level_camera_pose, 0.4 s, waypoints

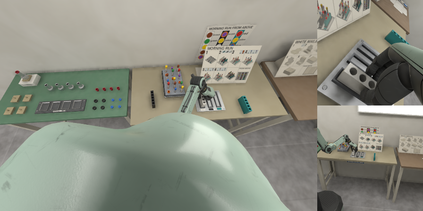R 346 795 455, -2 100 -1, 99 2 10, 20, tips 20 35 149, 30 74 150, 8 73 150, -14 52 67. Base. Camera 853, 0 90 43, 100 0 0
R587699364498600499599502510020t500500500i500500500m500500500r500500500 B500500500

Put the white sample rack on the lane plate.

R586699364497600499599503510023t500498500i500502500m500503500
